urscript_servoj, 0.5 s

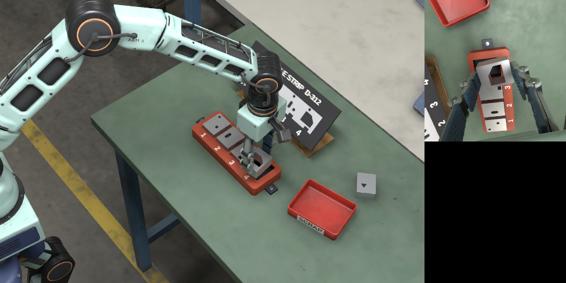R joints 2 48 -24 78 21 59 45, 596 -165 103, 0 1 -100, -96 -27 0, 55. Torso joints 394. Camera 20 -922 1411, 31 52 -80, 85 -52 -1
servoj([0.0322, 0.8306, -0.4127, 1.3637, 0.3591, 1.0261, 0.7820])
rq_move(153)
set_torso([0.394])

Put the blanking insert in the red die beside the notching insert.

servoj([0.0090, 0.9062, -0.4249, 1.3107, 0.3996, 1.0115, 0.9318])
rq_move(171)
